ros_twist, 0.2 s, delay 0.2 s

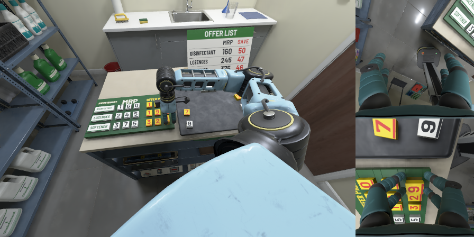R 398 -236 55, 1 0 -100, -84 54 -1, 35, tips 19 -26 131, 19 26 131, -19 26 131, -19 -26 131. L 472 273 277, 0 0 -100, 0 -100 0, 112, tips 19 66 131, 19 -66 131, -19 -66 131, -19 66 131. Base. Head -40 54. Camera 109 -47 527, 44 -37 -81, -64 -77 0

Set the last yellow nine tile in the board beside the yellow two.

right_twist: {linear: {x: 0.001, y: -0.002, z: -0.017}, angular: {x: 0.00, y: 0.00, z: 0.00}}
right_gripper: {position: 0.038}
right_thumb: {thumb_x: 0.000, thumb_y: 0.000, thumb_z: 0.000}
right_index: {index_x: 0.000, index_y: 0.000, index_z: 0.000}
right_middle: {middle_x: 0.000, middle_y: 0.000, middle_z: 0.000}
right_ring: {ring_x: 0.000, ring_y: -0.005, ring_z: 0.000}
left_twist: {linear: {x: 0.000, y: 0.000, z: 0.000}, angular: {x: 0.00, y: 0.00, z: 0.00}}
left_gripper: {position: 0.112}
left_thumb: {thumb_x: 0.000, thumb_y: 0.000, thumb_z: 0.000}
left_index: {index_x: 0.000, index_y: 0.000, index_z: 0.000}
left_middle: {middle_x: 0.000, middle_y: 0.000, middle_z: 0.000}
left_ring: {ring_x: 0.000, ring_y: 0.000, ring_z: 0.000}
cmd_vel: {linear: {x: 0.000, y: 0.000}, angular: {z: 0.00}}
head: {pan: 0.00, tilt: 0.00}
